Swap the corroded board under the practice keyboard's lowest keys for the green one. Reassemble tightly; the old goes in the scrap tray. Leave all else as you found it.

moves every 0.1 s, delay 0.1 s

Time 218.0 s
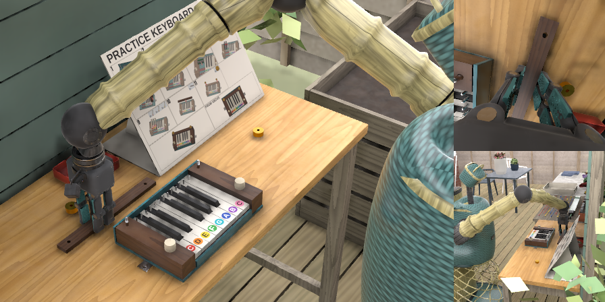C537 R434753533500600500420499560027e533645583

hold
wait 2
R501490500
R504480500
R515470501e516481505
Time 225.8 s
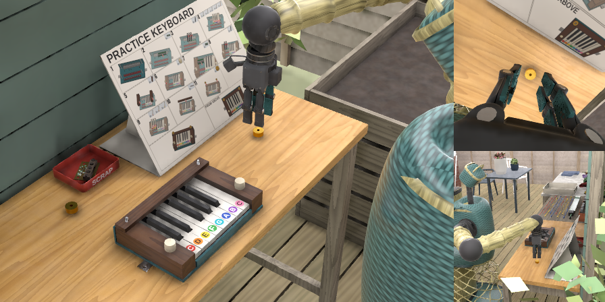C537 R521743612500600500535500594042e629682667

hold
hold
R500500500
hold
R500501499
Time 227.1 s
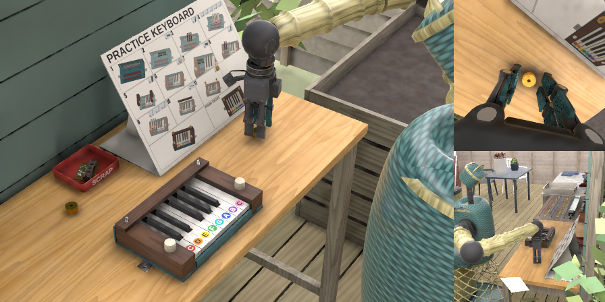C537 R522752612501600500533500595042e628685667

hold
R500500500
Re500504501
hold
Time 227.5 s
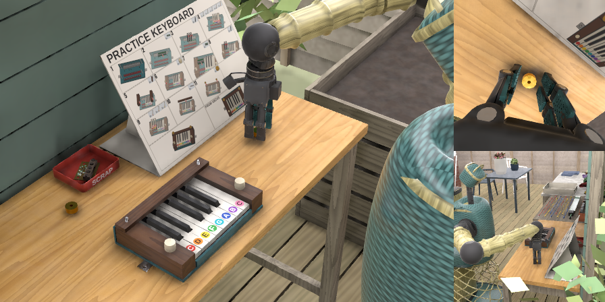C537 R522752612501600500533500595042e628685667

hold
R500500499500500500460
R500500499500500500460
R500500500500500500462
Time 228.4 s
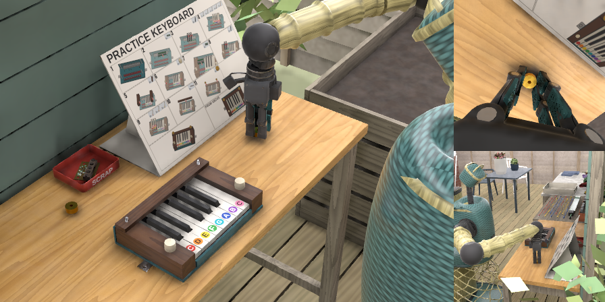C537 R522752612501600500532500595023e628686667

R488478483500492500500
R479477472500488500500e468487494
R471477463500485500500e456485491
R467478458500483500500e450484488
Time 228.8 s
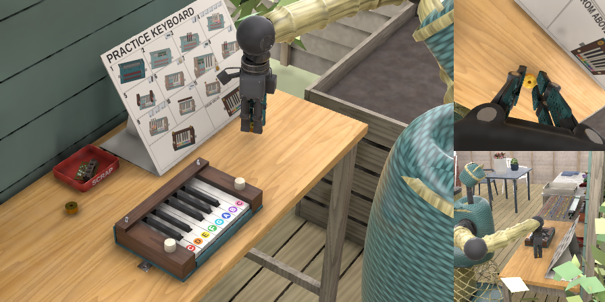C537 R517744605500600501522499598023e620681666

R466479455500482500500e448484485
R466482454500482500500e448486482
R466484455500482501500e450487480
R467486456499482501500e451489478
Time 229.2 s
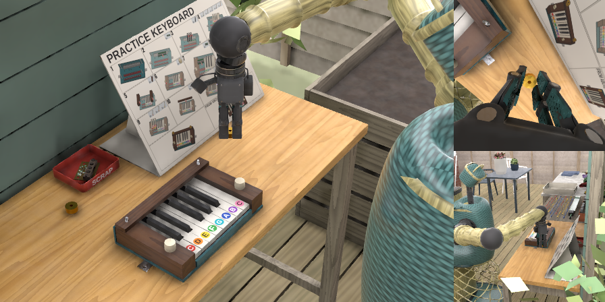C537 R502735586501600501496499600023e598674659

R470490461500485500500e456494480
R475495468500488500500
R483501478499491501500
R490505486499494501500
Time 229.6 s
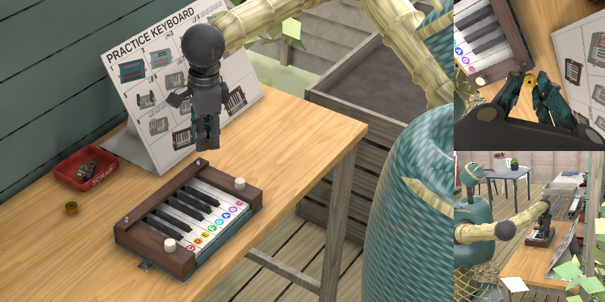C537 R489731569501600501473499596023e579671650

R495504494500497501500
hold
hold
hold
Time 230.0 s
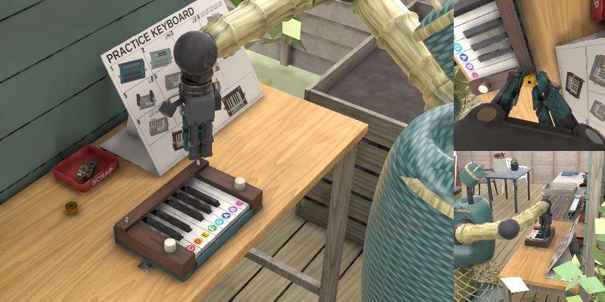C537 R486732566500600501467499594023e575671648

R500501500
R500502499499500500500
R501504499
R501507499
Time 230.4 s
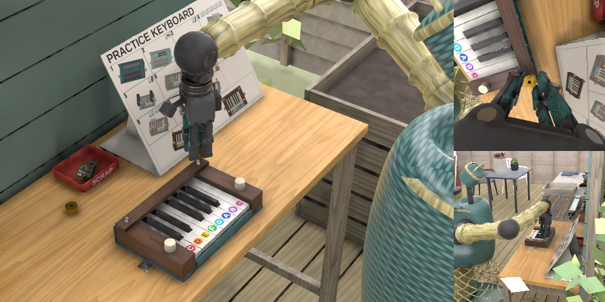C537 R487733565500600500467500595023e575672648

R500508500e498508502
R499508500e498507502
R500506500
R500504499
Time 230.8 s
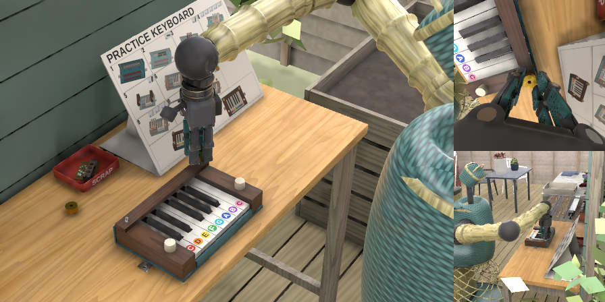C537 R487736565500600499467501594023e574674649

hold
hold
R501501500500521500500e501494498
R501501500500543500500
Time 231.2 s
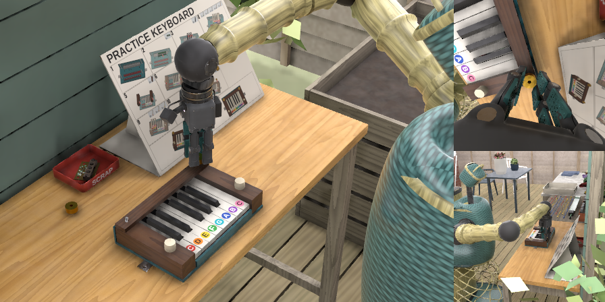C537 R487737565500600500471500596023e575673649

R501501500500552499500e503485495
R501502500500552499500
R501502500500553499500e503484495
R501502500499553499500
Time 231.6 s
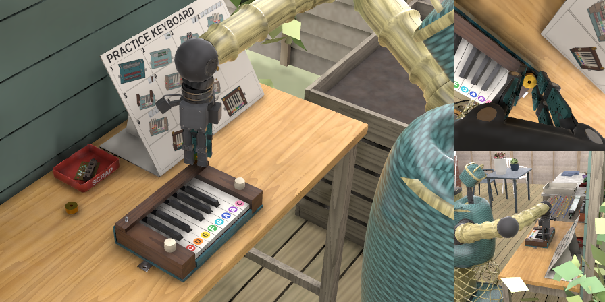C537 R487737565500600500535500594023e576667647

R501502500499553499500e503484494
R501502500499554500500e503484493
R501502500500555500500e503482492
R501502500500555499500
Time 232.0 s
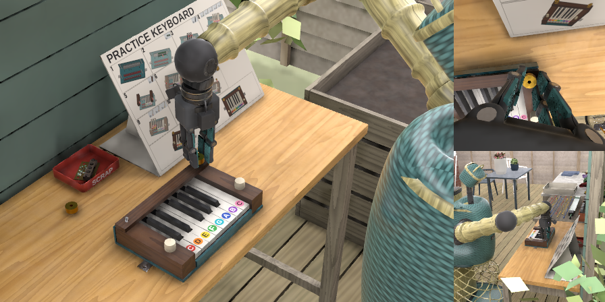C537 R487737565499600500595500532023e577658643

R501502500499555499500e503479490
R501502500499555499500e503480490
R501502500500555499500e503479488
R501502500500556499500
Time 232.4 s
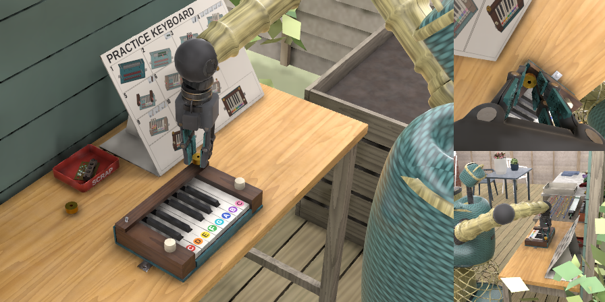C537 R486737565500600500588500453023e579648638

R501502500500555499500e503476484
R501502499500556499500e502477484
R501502499499556499500
R501502499499557499500e501473478
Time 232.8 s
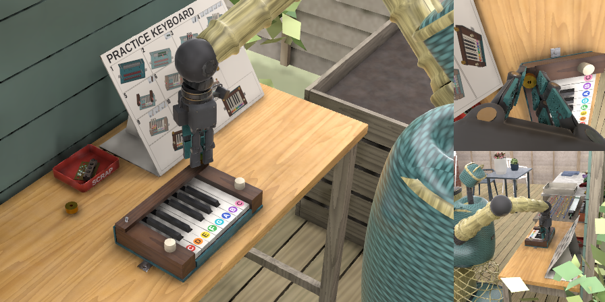C537 R486737566499600500526500403023e580638631

R501502499500558499500e501473476
R501502499499558499500
R501502499499559499500e500471470
R501503499499559499500e499471468
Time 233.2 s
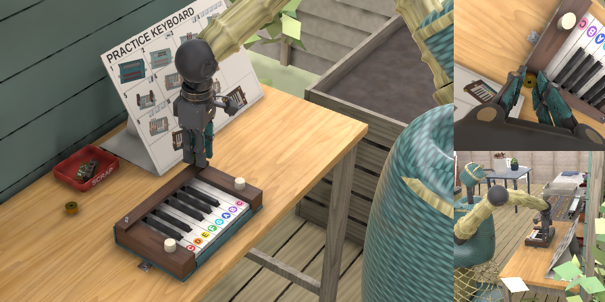C537 R486737566499600500444499417023e581625619

R501503499499561499500e499471463
R501503499500561499500e499471459
R501503498500561499500
R501503498500555499500e497475457
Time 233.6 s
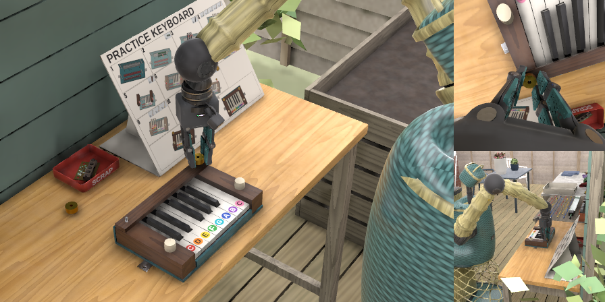C537 R486737566499600500400499492023e581613602

R501503499500534499500
hold
hold
R501503499500500499511
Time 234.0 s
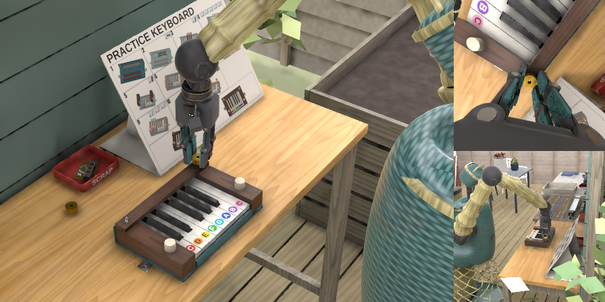C537 R487737566499600500405499532023e581609596

hold
hold
hold
hold
